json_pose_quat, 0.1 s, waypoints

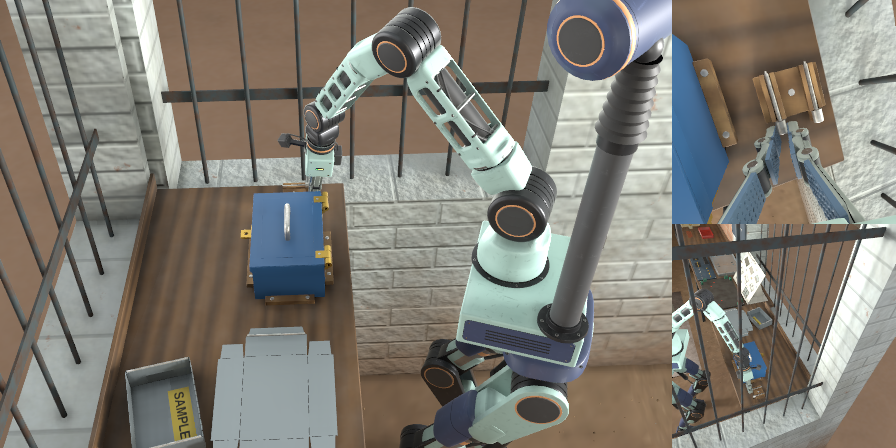R 512 -220 36, 17 -17 -97, 32 -92 22, 11. Base. Camera 44 1088 1186, 22 -71 -67, -96 -30 -1
{"arm": {"position": [0.512, -0.220, 0.036], "rotation": [0.100, 0.978, 0.172, 0.069], "gripper": 0.011}, "base": [0.000, 0.000, 0.000]}

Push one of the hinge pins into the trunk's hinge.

{"arm": {"position": [0.511, -0.221, 0.041], "rotation": [0.102, 0.977, 0.176, 0.070], "gripper": 0.000}}
